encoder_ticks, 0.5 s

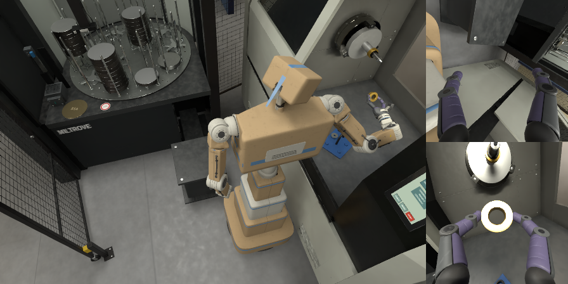R joints -42 29 77 73 -51 43 134, 178 -718 1197, 98 -19 3, -17 -94 -29, 50, tips 0 -34 146, 0 33 146. L joints -28 14 -37 51 31 27 -123, 146 266 776, 79 -12 -60, 59 40 70, 126, tips 0 75 146, 0 -74 147. Torso joints 721. Base. Camera -732 432 2433, 57 -9 -82, -24 -97 -6
1566,2376,2922,2877,1467,2533,3576,50,0,-34,146,0,33,146,1727,2202,1631,2632,2401,2355,652,126,0,75,146,0,-74,147,721,0,0,2048

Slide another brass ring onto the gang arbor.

1737,2424,2967,2821,1496,2583,3652,36,0,0,134,0,-16,123,1728,2202,1631,2632,2401,2355,653,126,0,75,146,0,-74,147,721,0,0,2048
